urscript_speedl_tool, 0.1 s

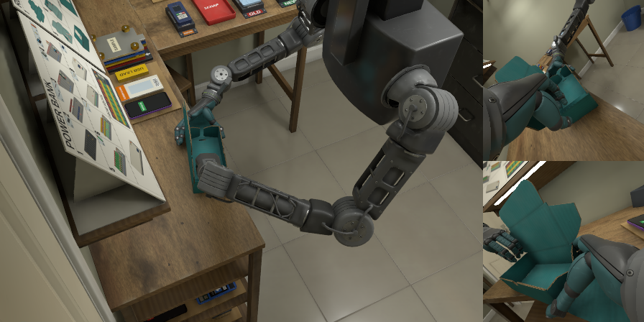R -120 1280 1054, 20 44 -88, -95 -15 -29, 96, tips 14 -21 118, 22 115 119, 4 116 120, -13 116 116. L -88 1228 864, -16 98 11, 12 13 -98, 27, tips 15 -25 124, 20 -67 125, 4 -67 125, -12 -68 122. Base. Camera 2110, 0 80 60, 100 0 0

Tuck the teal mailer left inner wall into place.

speedl(in_tool([0.000, 0.000, 0.000, 0.00, 0.00, 0.00]), a=5) # right
rq_move(0) # right
set_thumb([0.000, 0.000, 0.000]) # right
set_index([0.000, 0.000, 0.000]) # right
set_middle([0.000, 0.000, 0.000]) # right
set_ring([0.000, 0.000, 0.000]) # right
speedl(in_tool([0.004, 0.022, 0.058, 0.02, 0.03, 0.00]), a=5) # left
rq_move(182) # left
set_thumb([0.000, 0.000, 0.000]) # left
set_index([0.000, 0.000, 0.000]) # left
set_middle([0.000, 0.000, 0.000]) # left
set_ring([0.000, 0.000, 0.000]) # left
set_base([0.000, 0.000, 0.00])
